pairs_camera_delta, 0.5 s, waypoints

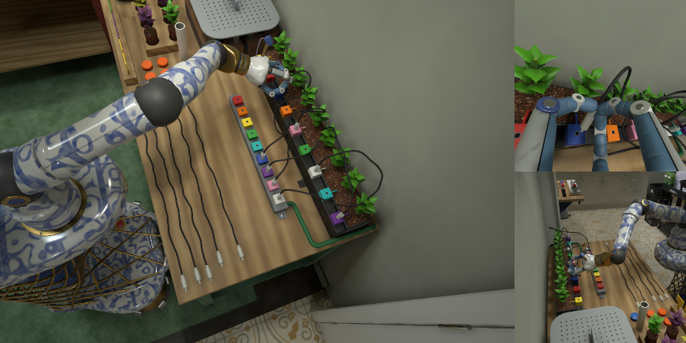R 101 -279 1009, 89 19 41, 1 89 -45, 1, tips 0 -13 133, 2 2 133, -8 5 132. Base. Camera 929, 9 -41 -90

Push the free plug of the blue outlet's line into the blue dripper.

position x=-3 y=+6 z=+10 rotation rx=+2.6 ry=+1.4 rz=+1.2 grip=-1 thumb thumb_x=+0 thumb_y=+11 thumb_z=-7 index index_x=-14 index_y=-9 index_z=-12 middle middle_x=+10 middle_y=-6 middle_z=-9 | base forward=+0 left=+0 turn_left=+0.0
